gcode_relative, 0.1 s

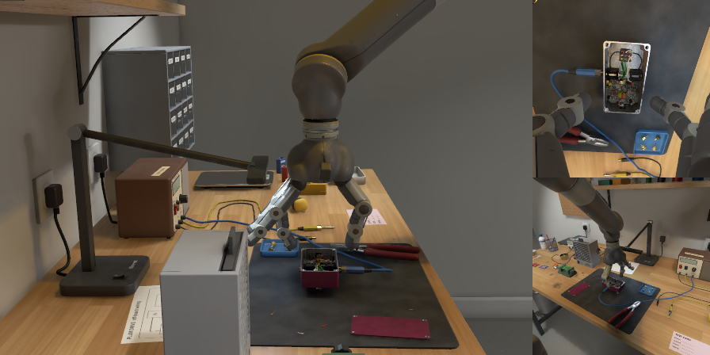R 401 505 940, 0 0 -100, 72 69 -1, 81, tips 0 -54 176, 30 119 162, 0 51 178, -30 119 162. Camera -304 1285 1289, 71 -66 -22, -68 -73 -2

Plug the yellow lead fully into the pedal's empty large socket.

G91 G1 X-0.2 Y2.0 Z-0.9 A0.2 B0.0 C-0.2 S81.2
